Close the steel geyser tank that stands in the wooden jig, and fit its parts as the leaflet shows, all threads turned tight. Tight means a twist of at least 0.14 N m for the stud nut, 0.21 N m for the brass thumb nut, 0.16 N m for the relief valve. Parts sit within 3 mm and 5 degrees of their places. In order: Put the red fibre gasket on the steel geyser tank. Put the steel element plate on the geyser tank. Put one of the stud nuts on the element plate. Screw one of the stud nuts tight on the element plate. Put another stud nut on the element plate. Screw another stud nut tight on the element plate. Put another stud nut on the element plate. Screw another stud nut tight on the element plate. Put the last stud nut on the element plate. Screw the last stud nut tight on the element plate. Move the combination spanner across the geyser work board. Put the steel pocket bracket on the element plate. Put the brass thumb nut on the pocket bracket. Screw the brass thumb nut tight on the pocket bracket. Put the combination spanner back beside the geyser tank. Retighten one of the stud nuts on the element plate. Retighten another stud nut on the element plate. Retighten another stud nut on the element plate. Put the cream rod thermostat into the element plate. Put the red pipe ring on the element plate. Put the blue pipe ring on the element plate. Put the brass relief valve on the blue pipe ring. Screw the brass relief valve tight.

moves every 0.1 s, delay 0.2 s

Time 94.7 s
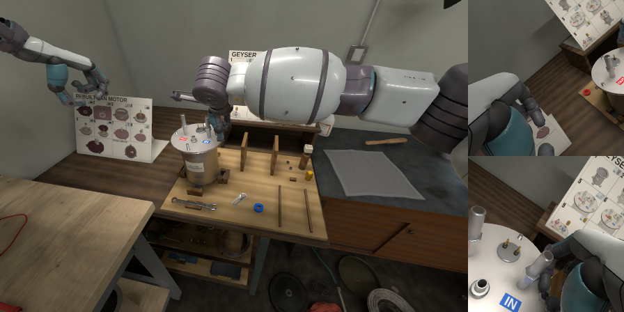C540 R489588381500600500518500598000t515543634i535564635m509555591e593530313 L397553372499600500462500407016t524467633i526417635m508445593e332539257 E511540

Rt507503498i496497497
Rt507504498i496497497
Rt507504497i497496497
Ri498496498
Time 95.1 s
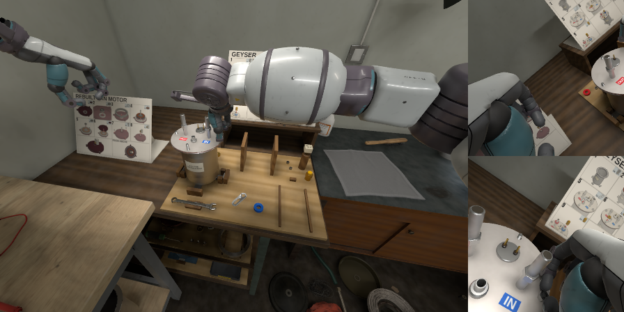C540 R490588380500600500518500598000t519540634i531565635m509555591e593530313 L397553372499600500462500407016t524467633i526417635m508445593e332539257 E511540

Rt505505498
Rt502499500i499502500
Rt502498500i499505500
Rt501497500i499506500
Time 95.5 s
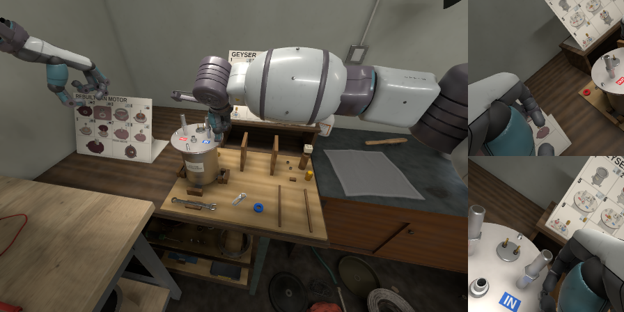C540 R490588380500600500518500598001t523539634i528566635m509555591e593530313 L397553372499600500462500407016t524467633i526417635m508445593e332539257 E511540

Rt498498500i502504500
Rt493500500i506500500
Rt490502500i509497500
Rt490503500i507496500
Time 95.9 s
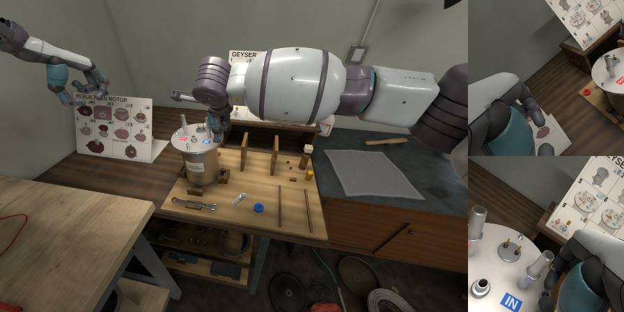C540 R489588380500600500518500598006t523537634i529571635m509555591e593530313 L397553372499600500462500407016t524467633i526417635m508445593e332539257 E511540

Rt495504499i503495499
Rt501506499i499494498
Rt505507499i496493498
Rt506505499i496494498
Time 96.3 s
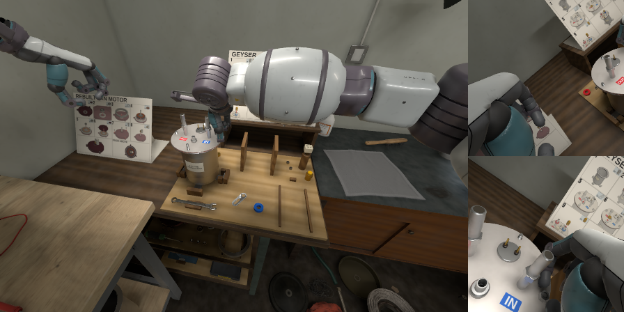C540 R489588380500600500518500598000t513540633i537566635m509555591e593530313 L397553372499600500462500407016t524467633i526417635m508445593e332539257 E511540

hold
Rt505503499i497496498
Rt506503499
Rt507503498i496497497
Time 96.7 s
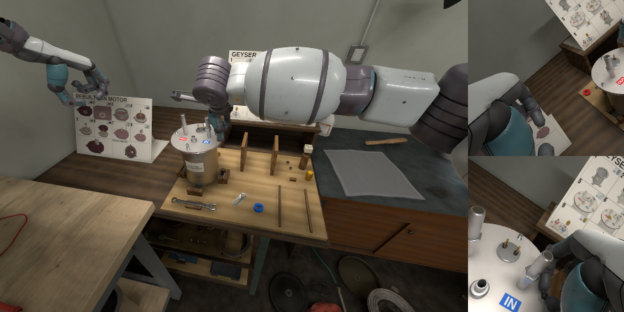C540 R489588381500600500518500598000t515543633i535564635m509555591e593530313 L397553372499600500462500407016t524467633i526417635m508445593e332539257 E511540

Rt508503498i496497497
Rt508504498i496496497
Rt507504498i498496497
hold
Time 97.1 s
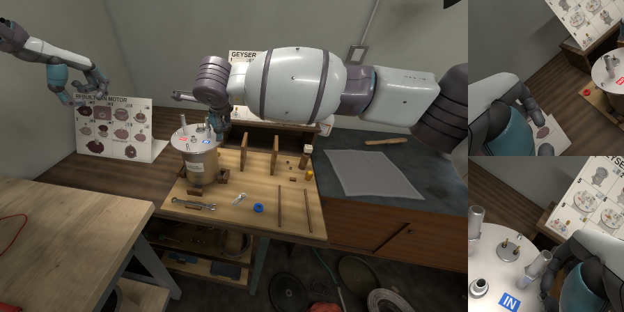C540 R490588380500600500518500598000t520540634i530566635m509555591e593530313 L397553372499600500462500407016t524467633i526417635m508445593e332539257 E511540

hold
Rt503502498i500499498
Rt502499499i499504499
Rt502497500i499506500
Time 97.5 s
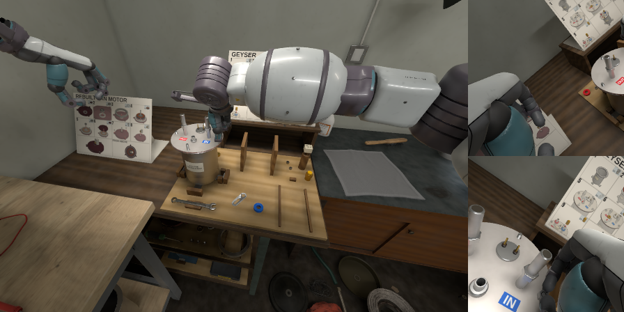C540 R490588380500600500518500598001t523539634i528566635m509555591e594530313 L397553372499600500462500407016t524467633i526417635m508445593e332539257 E511540

Rt500497500
hold
Rt499499500i501501500
Ri501500500
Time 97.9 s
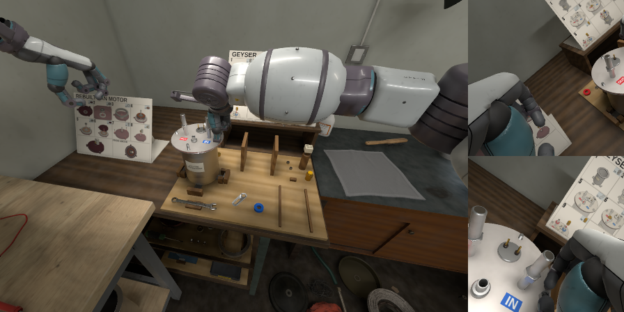C540 R489588380500600500518500598006t525536633i527571635m509555591e594530313 L397553372499600500462500407016t524467633i526417635m508445593e332539257 E511540

Ri500501500
Rt500502500i498504501m500500502
Rt500503500i498505501m500499502
hold
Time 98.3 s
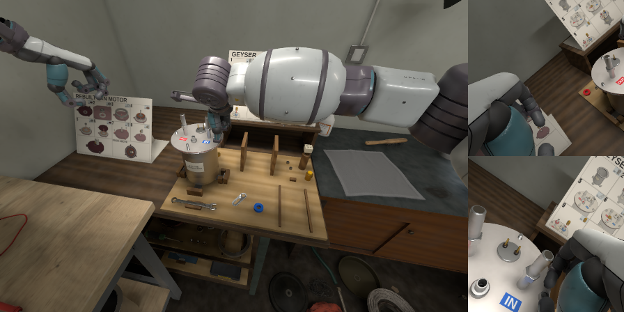C540 R489588380500600500518500598007t524536633i528572635m509555591e593530313 L397553372499600500462500407016t524467633i526417635m508445593e332539257 E511540

R500501500i500502500
R500503500
hold
Rt500502500
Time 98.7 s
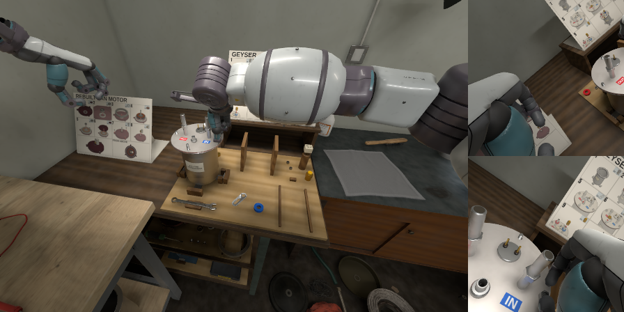C540 R489588380500600500518500598007t524538633i526577635m509554593e593530313 L397553372499600500462500407016t524467633i526417635m508445593e332539258 E511540

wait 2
Rt500500501i500498500
Ri500495500
hold
Ri501495500
Ri501495500
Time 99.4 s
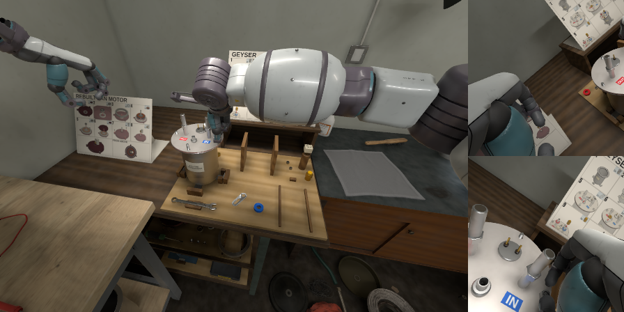C540 R489588380500600500518500598005t524538633i527574636m509554593e593530313 L397553372499600500462500407016t524467633i526417635m508445593e332539257 E511540

Ri501495500
Ri500495500
Rt500503499i500499499
Rt500505498i500499498m500500497
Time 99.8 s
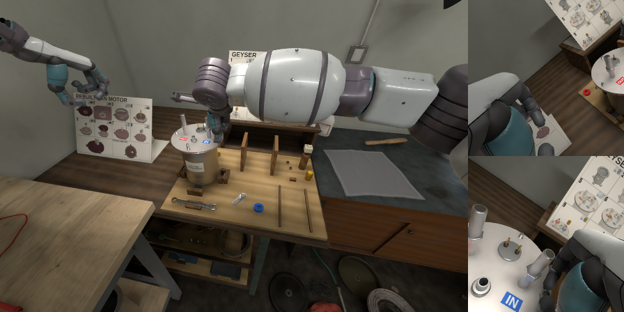C540 R489588380500600500518500598003t524538634i528568636m509554593e593530313 L397553372499600500462500407016t524467633i526417635m508445593e332539258 E511540

Rm500499496
Rm500500496
Rm500500496
Rm500500496
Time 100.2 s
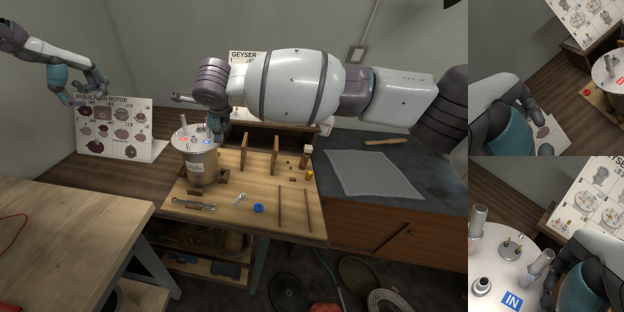C540 R489588380500600500518500598001t524540633i528568635m509554589e593530313 L397553372499600500462500407016t524467633i526417635m508445593e332539258 E511540

Rm500500496
Rt501503499m500500497
Rm500501498
hold
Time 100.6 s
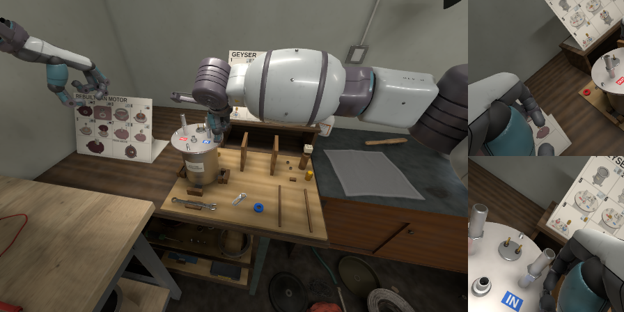C540 R489588380500600500518500598001t524540633i528568634m509554584e593530313 L397553372499600500462500407016t524467633i526417635m508445593e332539258 E511540

Rm500501499
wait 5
Rt501504499i501497499m500500501
Rt500499500i501503500m500500502
Rt500497500i501505500m500500503
Rt497497500i503504500m500500504
Rt493499500i506500500
Rt490502500i508497500m500500503
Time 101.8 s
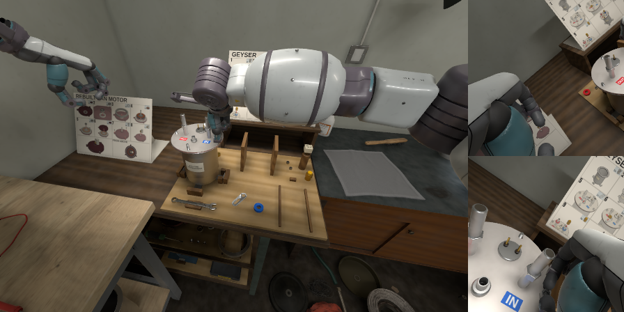C540 R489588380500600500518500598004t524538633i529570634m509555584e593530313 L397553372499600500462500407016t524467633i526417635m508445593e332539257 E511540

Rt491503500i506496500
Rt496504500i502496500m500500502
Rt502506499i498494499
Rt506508499i496493498
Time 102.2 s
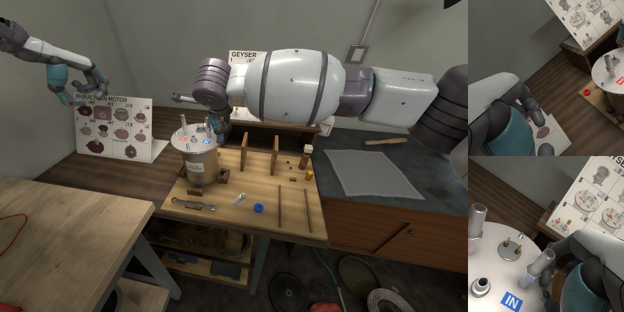C540 R489589380500600500518500598002t513539633i537568634m509555589e593530313 L397553372499600500462500407016t524467633i526417635m508445593e332539257 E511540

Rt506506499i496494498m500500501
Rt505504499i497496498
R500501500t505503499
Rt506503498i497497497m500501501
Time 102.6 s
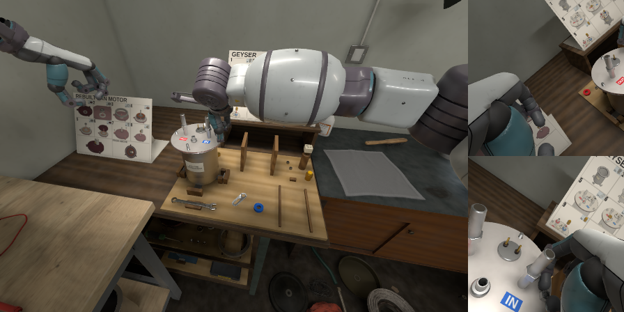C540 R489589380500600500518500598000t515543633i535564635m509555590e593530313 L397553372499600500462500407016t524467633i526417635m508445593e332539257 E511540

Rt507503498i496497497
Rt508503498i496497497
Rt507504498i496496497
Rt507505498i497496498
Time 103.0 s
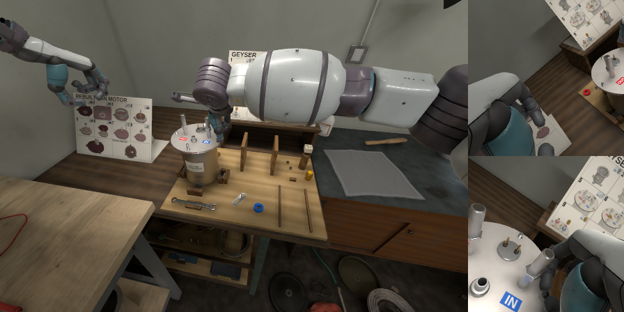C540 R490589380500600500518500598000t518541633i532566635m509556591e594530313 L397553372499600500462500407016t524467633i526417635m508445593e332539257 E511540

hold
Rt503500500i499501500
Rt502498500i499504500
Rt502497499i499506499
